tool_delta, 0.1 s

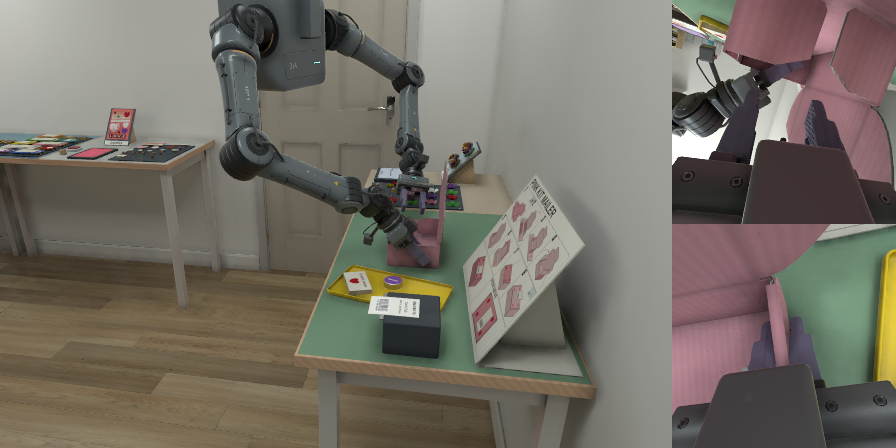R 230 577 1191, 67 73 -12, -17 0 -98, 13. L 227 507 1395, -10 39 -91, 99 14 -4, 45. Base. Camera 605, 0 37 93, 100 1 0

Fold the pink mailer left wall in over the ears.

R498500501500502500494 L499498482495496483501
